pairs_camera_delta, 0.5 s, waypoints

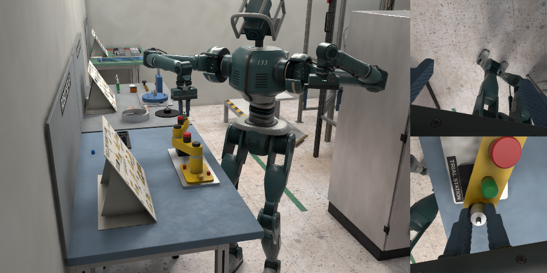R -94 -101 1849, 0 94 35, -93 12 -33, 19. L 443 -115 1561, -1 94 35, -98 -7 18, 110. Base. Camera 1608, 0 -94 -35

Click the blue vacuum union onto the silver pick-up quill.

R: position x=+0 y=-1 z=+0 rotation rx=+0.4 ry=-0.1 rz=+0.2 grip=+11 | L: position x=+0 y=+0 z=+0 rotation rx=+0.0 ry=+0.4 rz=-0.3 | base forward=+0 left=+0 turn_left=+0.0
